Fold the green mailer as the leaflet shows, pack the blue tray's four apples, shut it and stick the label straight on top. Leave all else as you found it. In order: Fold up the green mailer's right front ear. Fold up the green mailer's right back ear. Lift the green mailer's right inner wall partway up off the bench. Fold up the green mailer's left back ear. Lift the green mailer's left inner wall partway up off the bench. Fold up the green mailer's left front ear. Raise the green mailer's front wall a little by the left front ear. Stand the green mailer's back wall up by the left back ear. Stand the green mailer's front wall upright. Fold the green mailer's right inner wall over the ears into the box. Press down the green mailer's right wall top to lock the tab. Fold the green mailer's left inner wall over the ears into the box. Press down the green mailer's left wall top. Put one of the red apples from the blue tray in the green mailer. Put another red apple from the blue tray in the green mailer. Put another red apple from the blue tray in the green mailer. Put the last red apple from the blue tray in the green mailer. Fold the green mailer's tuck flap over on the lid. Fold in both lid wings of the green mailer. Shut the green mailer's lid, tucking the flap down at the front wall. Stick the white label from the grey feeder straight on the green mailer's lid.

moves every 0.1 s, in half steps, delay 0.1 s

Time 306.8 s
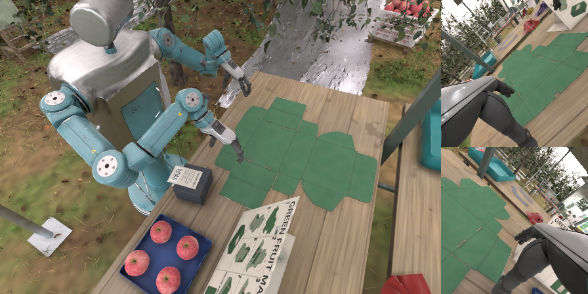C551 R493653374500600500586500449096t515488623i521606624m504606625e419625339 L504660465500600500414500551096t515512623i521394624m504394625e472666524

hold
Lm500502500
Li498500500m500519499
Li496500500m500544485
Li495500500m501556462
Li496500500m502543456
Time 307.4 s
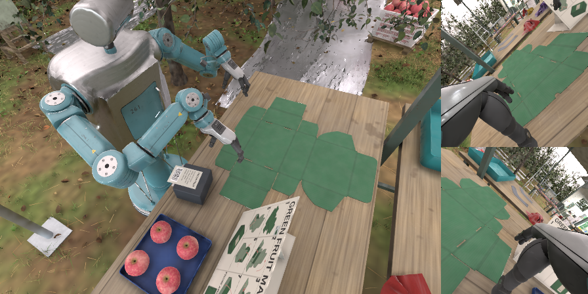C551 R493653374500600500586500449096t515488623i521606624m504606625e419625339 L504660465500600500414500551081t515512623i518394624m504437611e472666524

Lm502519467
Lm501505486
Lm500501493
Lm500500495
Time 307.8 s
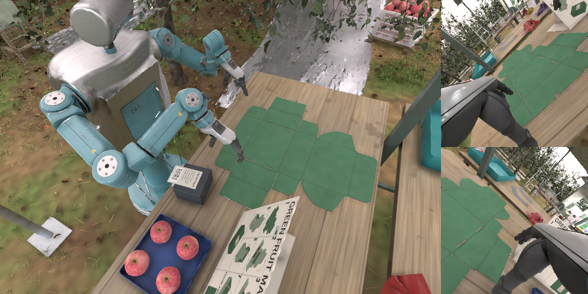C551 R493653374500600500586500449096t515488623i521606624m504606625e419625339 L504660465500600500414500551071t515512623i516395624m506456579e472666524

Rm500498500
Ri498500500m500481499
Ri496500500m500456485
Ri495500500m501444462
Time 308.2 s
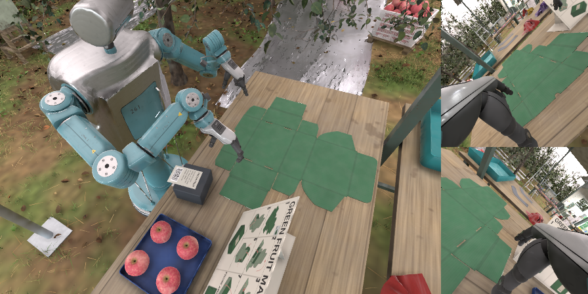C551 R493653374500600500586500449096t515488623i520606624m504595625e419625339 L504660465500600500414500551072t515512623i516395624m506456574e472666524

Rm502457456
Ri498500500m502481467
Rm501495486
Rm501498493
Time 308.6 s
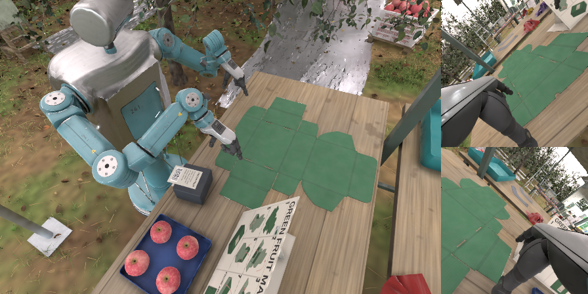C551 R493653374500600500586500449072t515488623i516604624m506544580e419625339 L504660465500600500414500551072t515512623i516395624m506456574e472666524

Rm500500495
B502503501
B507513502
B514525504
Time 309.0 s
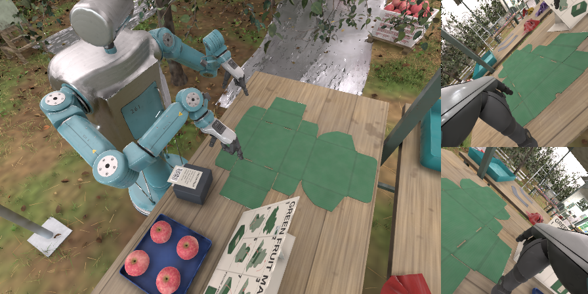C551 R493653375500600500586500449072t515488623i516605624m506544574e419625340 L505660466500600500414500551072t515512623i516395624m506456574e472666524

B521536506
B526544507
B529550508
B529552509
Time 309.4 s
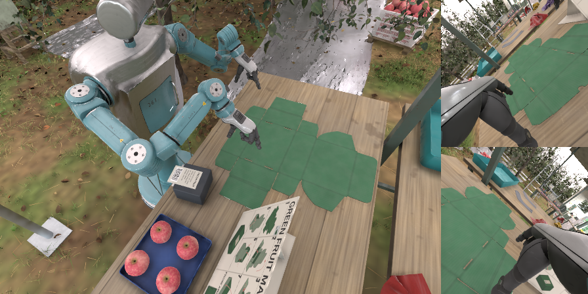C551 R515653388500600500587500451072t515488623i516605624m506544574e442625352 L525660480500600500413500549072t515512623i516395624m506456574e491666538

B528550509
B526546508
B522539506
B517528504
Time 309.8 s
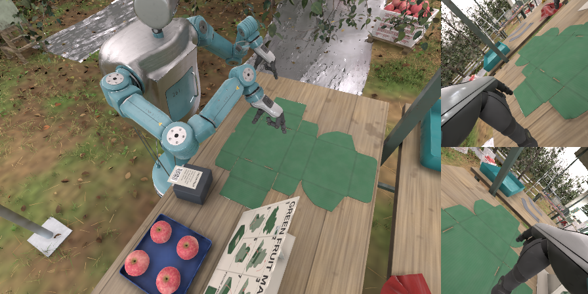C551 R538653404500600500588500453072t515488623i516605624m506544574e465625366 L545660496500600500412500547072t515512623i516395624m506456574e509666553

B510516503
hold
hold
hold
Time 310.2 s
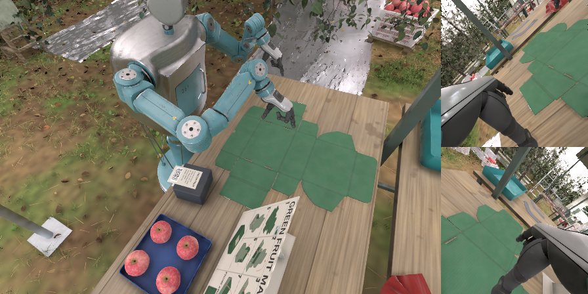C551 R542653407500600500589500454072t515488623i516605624m506544574e470625368 L548660499500600500411500546072t515512623i516395624m506456574e513666556

hold
hold
hold
hold
R496512481499484497500t500504501i499497501 L509512455501506498500t500496501i500509502e521482497
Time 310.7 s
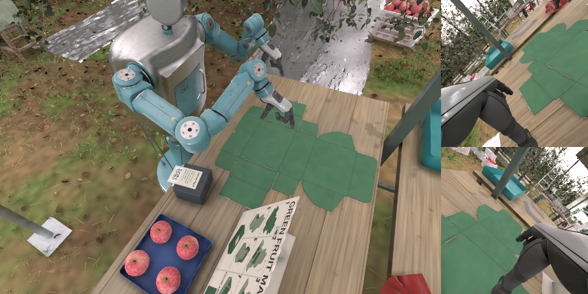C551 R542653407500600500589500454072t515488623i516605624m506544574e470625368 L548660499500600500411500546072t515512623i516395624m506456574e513666555

R494524459501468496500t500509501i499491501 L511524413501510498500t500491501i500514501e544466489
R491530446502462494500t500511501i500489501 L493528396501512498500t500489501i500516497e550464481
R490528447502460494500t500512500i500488500 L472530403501512498500t500488500i500512493e544470472
R491526450500460493500t500511495i500488491 L456530412501512498500t500489495i500511485e536480462
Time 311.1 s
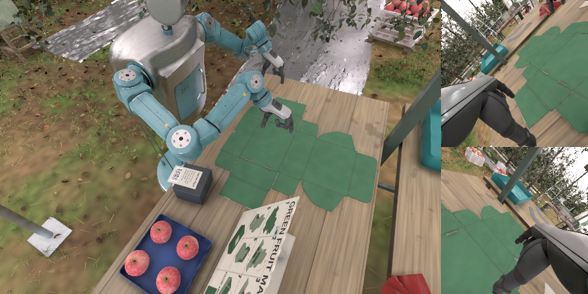C551 R541657400503600500595498470060t515496624i515597625m506544574e462629361 L549664485501600502414500551056t515504624i516409625m506456574e520661553

R492528448500462493500t500512489i500487486 L450530417500512500500t500488489i500507489e523500448
R492528448502462494500t501513485i501490487 L457530415500514500500t501488483i500503492
R492528448502460494500t501511496i501495501m500500499 L464530410500514500500t501490491i500502498
R493528449502460494500t499500497i499500498m500499500 L471530408501512498500t500491501i502511494m500500498
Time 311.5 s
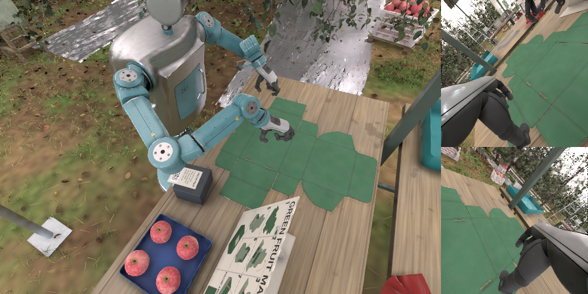C551 R539663390507600502600493498036t516512615i516580613m506544574e449632353 L540671467502600503419500559035t516489615i516420611m506456574e525660542

R493528449500462493500t500503494i500498497 L474530407501512498500t499499497i500501497m500500501
R492528448500462493500t500511490i501489492m500500498 L474530407501512498500t499497498i500503500m500500499
R491530450500460493500t500498498i500501497m500500501 L475526415499512497500t500503495i499495501m500500501
R492530448500460493500t500500499i500499497m500500501 L484516445t500502497
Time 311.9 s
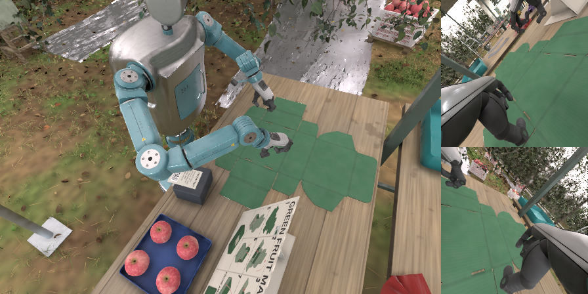C551 R537670378511599506595488529022t516521607i516573609m506543573e440635349 L534678445503600504425499566026t516482609i516424608m506456574e524665521

R492528451500460493500t500494500i500506498
R492528451499460494500i500502499
R493526454501462496500
R496518471501476496500
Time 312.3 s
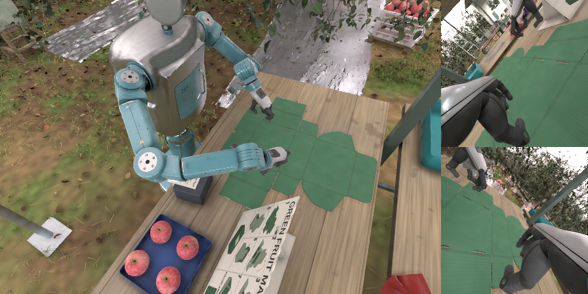C551 R536676367513599510582484555030t516516607i516578607m506543574e441637351 L532679441504600504427500568030t516484607i516422608m506456574e524665519

hold
hold
hold
hold
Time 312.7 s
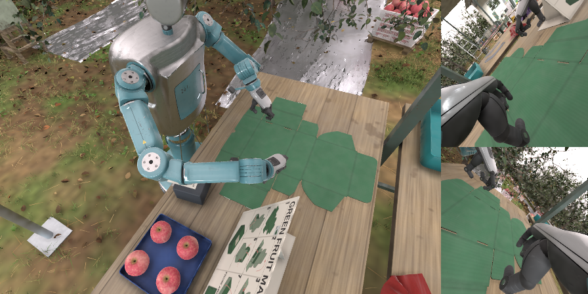C551 R535677365514598511578482560030t516516607i516578608m506543574e441638351 L532679441504600503427500568030t516484607i516422608m506456574e524665519

R500506500e505518506 L500506500e493512495
R500518500499498502500e510556517 L500518500502500501500e474544485
R500528500e515584525 L501528498e459568475
R501524498e515580525 L501524498e456570472
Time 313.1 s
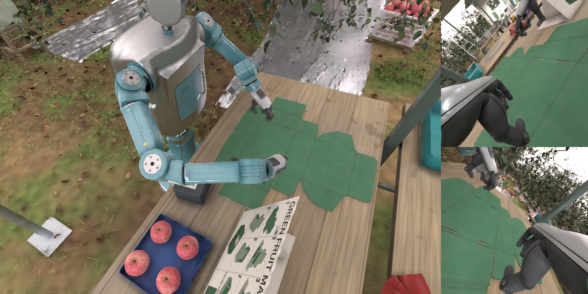C551 R535680365513599511577483561030t516516607i516578608m506543574e443648354 L532682441503600504427500568030t516484607i516422608m506456574e519673516

R501508498500502500500e511554522 Le459548475
Re507524515
R499498502
hold
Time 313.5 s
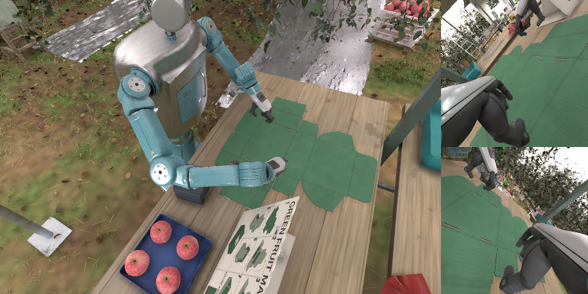C551 R536681365514598511578482560030t516516607i516578608m506543574e445655357 L532683441503600504427500568030t516484607i516422608m506456574e514679513

hold
hold
Re496492495
Re491478484
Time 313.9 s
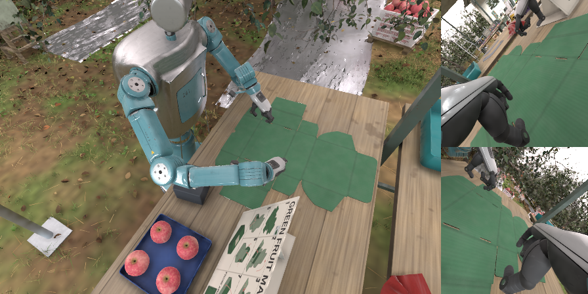C551 R535681365513599511578483561030t516516607i516578608m506543574e445654357 L532684441503600504427500568030t516484607i516422608m506456574e514679513

Re487468477
Re488466475
Re489464478
Re492462480
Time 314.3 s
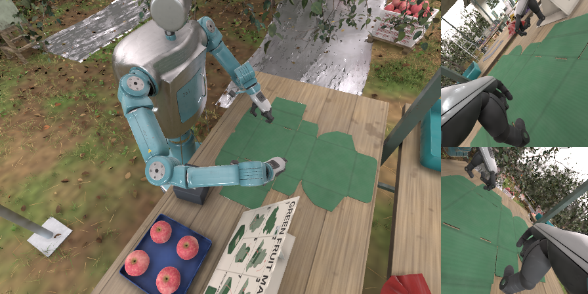C551 R535682365513599511578483561030t516516607i516578608m506543574e442647352 L532684441503600504427500568030t516484607i516422608m506456574e514679513

Re492462483
Re495470487
hold
hold
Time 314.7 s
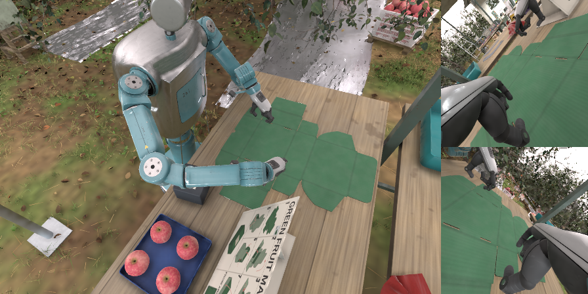C551 R535681365513599511578483560030t516516607i516578608m506543574e441641349 L532684441503600504427500568030t516484607i516422608m506456574e514679513

hold
Le508496506
Le529480518
R500500500 Le550462527
